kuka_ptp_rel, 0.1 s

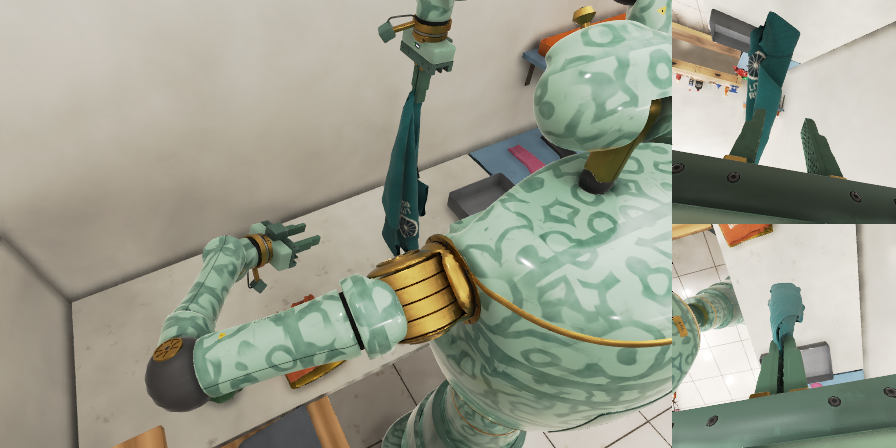R joints 140 6 -127 80 -58 88 -66, 440 -16 1414, 0 10 -99, 100 2 1, 3. L joints 36 81 -61 106 164 -48 -83, 393 275 1177, 29 -86 -42, 95 32 1, 40. Torso joints 550. Base. Camera -216 424 1914, 62 -22 -75, -40 -91 -6

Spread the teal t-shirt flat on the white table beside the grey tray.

R: PTP_REL {A1 -0.01, A2 0.02, A3 0.09, A4 0.01, A5 -0.07, A6 0.12, A7 -0.46}
R: GRIP(0.0)
L: PTP_REL {A1 0.12, A2 -0.09, A3 0.00, A4 -0.13, A5 -0.23, A6 -0.25, A7 0.07}
